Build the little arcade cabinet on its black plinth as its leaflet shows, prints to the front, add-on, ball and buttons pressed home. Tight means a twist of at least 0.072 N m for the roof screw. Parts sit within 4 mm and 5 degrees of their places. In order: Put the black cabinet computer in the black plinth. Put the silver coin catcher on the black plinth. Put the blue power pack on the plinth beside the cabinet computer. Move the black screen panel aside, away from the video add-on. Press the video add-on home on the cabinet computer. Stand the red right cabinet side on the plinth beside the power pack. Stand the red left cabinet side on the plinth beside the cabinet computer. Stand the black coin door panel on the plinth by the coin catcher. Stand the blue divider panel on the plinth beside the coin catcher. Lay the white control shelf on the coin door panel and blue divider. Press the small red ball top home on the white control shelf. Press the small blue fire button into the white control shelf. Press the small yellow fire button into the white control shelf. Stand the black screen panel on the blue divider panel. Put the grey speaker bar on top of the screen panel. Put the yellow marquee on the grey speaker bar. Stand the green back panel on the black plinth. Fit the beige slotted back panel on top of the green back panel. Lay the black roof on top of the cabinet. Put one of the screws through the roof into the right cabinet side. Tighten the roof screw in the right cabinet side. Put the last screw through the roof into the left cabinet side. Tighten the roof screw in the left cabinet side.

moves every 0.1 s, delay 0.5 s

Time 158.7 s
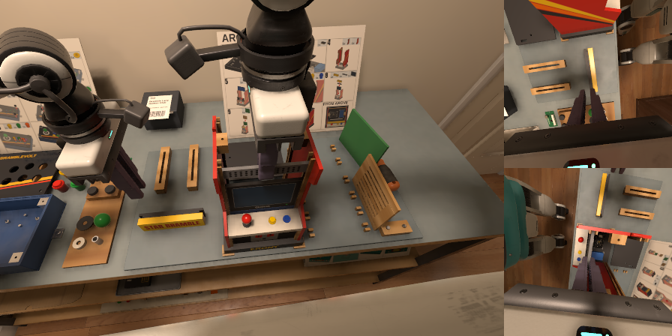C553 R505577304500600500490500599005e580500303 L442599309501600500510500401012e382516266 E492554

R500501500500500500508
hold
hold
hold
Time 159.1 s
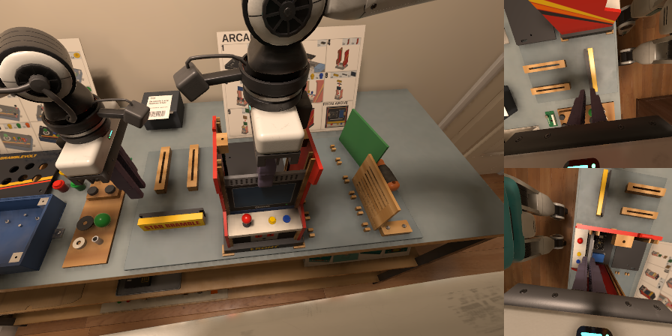C553 R505581304500600500490500599005e580502304 L442599309501600500511500401012e382516266 E492554

hold
R500497500 L502503499
R500479500 L510517497
R502460502e504483491 L519531495
R510455507500505500500e510481487 L521533494
R518460514500510500500e517486487 L518529494501500500536
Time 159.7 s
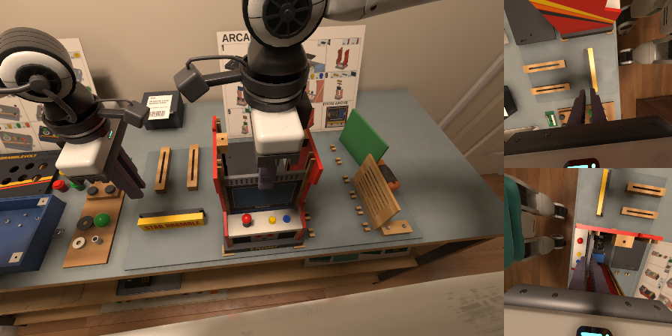C553 R505582304500600500490500599013e580502304 L442599309501600500511500401012e382516266 E492554

R527469520500515500500e522493487 L513521496
R533477525500518500500e525498488 L509513498
R537488528499520499500e525503489 L504506499
R539497530500521499500e524505490
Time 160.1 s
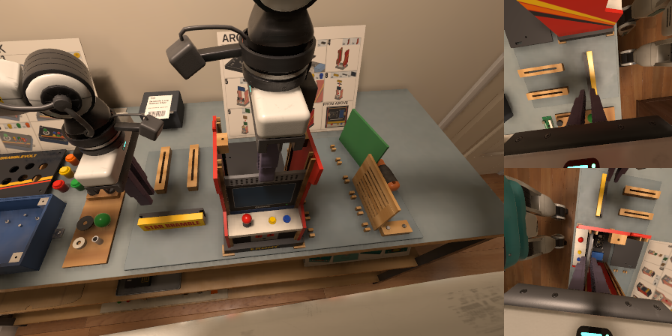C553 R505573304500600500490500599013e581499302 L446607307500600500511500401012e384518270 E492554

R538507530500521499500e523508491 L500500500
R537514529500521500513
R536520528500520499500
R536523527501519499500
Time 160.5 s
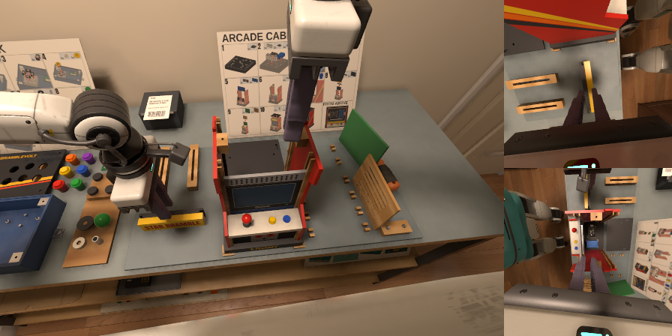C553 R516558312499600500511500599013e590495296 L452617306500600500511500401030e389523275 E492554

R535524527501518499500
R534525527501519500500
R534525526500519500500e511511496
R535525526500519500500
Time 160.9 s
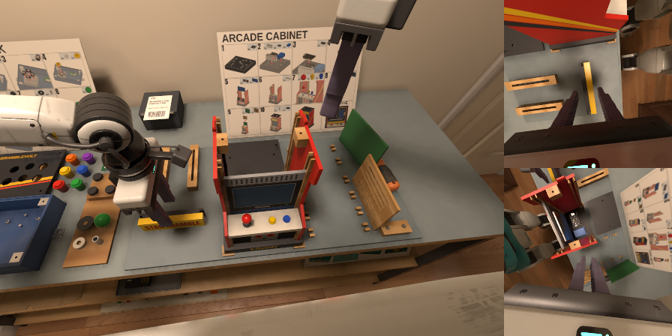C553 R533560325499600499542501591013e601499293 L452617306500600500511500401048e389523275 E492554

R535525527501518499500
R534525527501518499500
R534525526501519499500
R533525525501518500500
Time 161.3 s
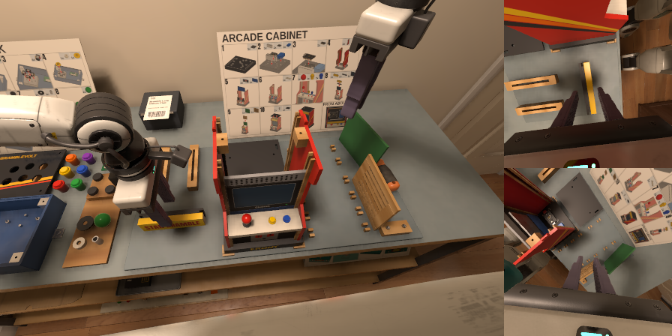C553 R549571337500600500567500575026e608506291 L452617306500600500511500401048e389523275 E492554

R524524519501513500500e499507503
R514523511501508500500
R506518506501504499500
R504512503
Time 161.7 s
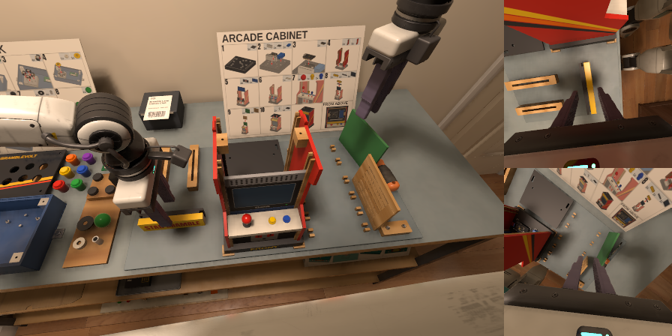C553 R564582349500600499585500553026e611512291 L452617306500600501511500401048e389523275 E492554

R502505502500501500500
hold
hold
hold
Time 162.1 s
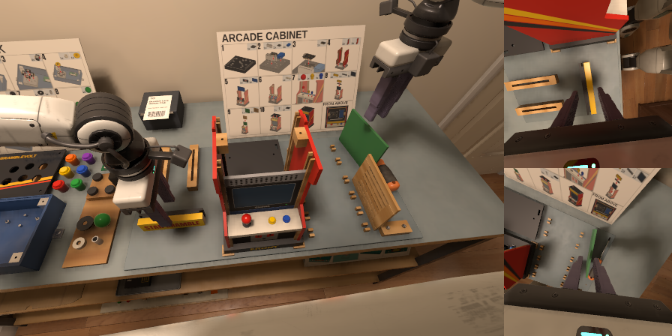C553 R575593357500600500594500534026e611516292 L452617305500600500511500401048e389523275 E492554

hold
L500512500
L501523500
L501526499
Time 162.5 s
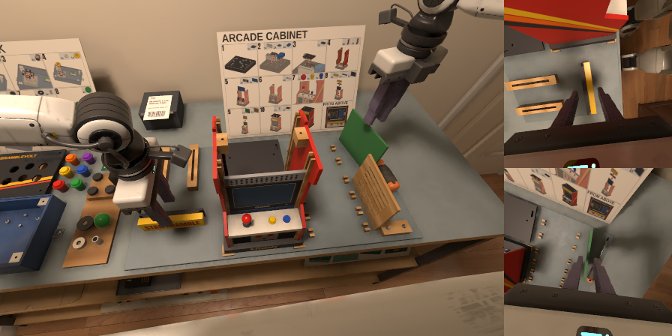C553 R576596358500600500595500532026e610517293 L452617306500600500511500401048e389523275 E492554

L500523500
L500516500
L500509500
hold
L500501500
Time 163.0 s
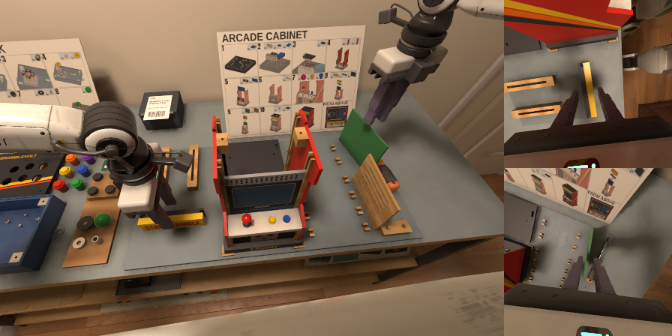C553 R576596358500600500595500532026e610517293 L453622305500600500510500401048e389526276 E492554

L500500500500500500460
L500500500500500500460
L500500500500500500460
hold
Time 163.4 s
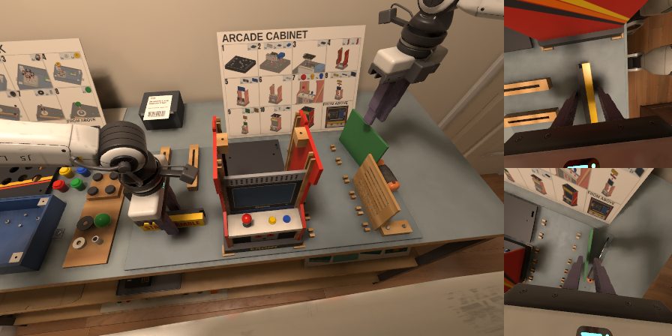C553 R576596358500600500595500532026e611517293 L453629305500600500511500401048e390530277 E492554

L500500500500500500464
hold
hold
hold
hold
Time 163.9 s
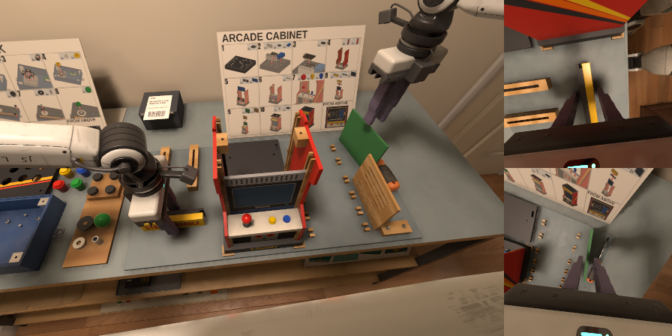C553 R576596358500600500595500532026e610517293 L453630305500600500511500401036e390530277 E492554

hold
L501477500
L503454500
R500500499 L506445499e496470493
L507446499499500500500e500472495
L508446499e503473496
L509446499e504474496
L509447499e505475496
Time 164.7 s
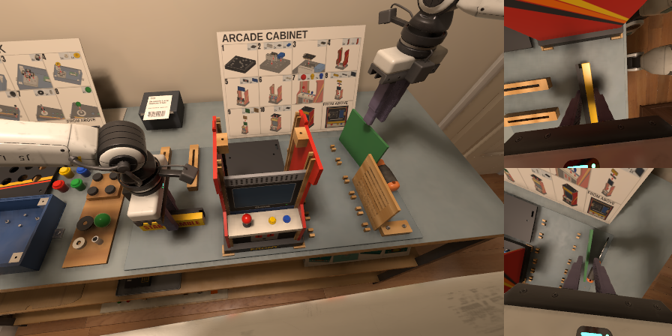C553 R576596358500600500595500532026e611517292 L453626305500600500511500401027e390528276 E492554

L509447499e506476496
L509447499e508476496
L509447500e509477496
L509447500e510477496
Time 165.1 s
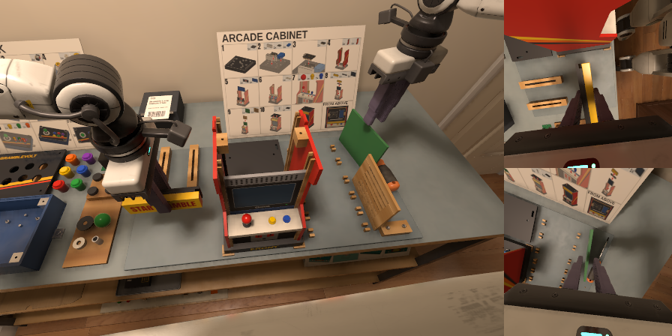C553 R576596358500600500595500532026e611517292 L456602305501600500511500401027e389516274 E492554

L511451499e513478498
L526468498e523481507
L542486497e534485516
L551495497e541488519
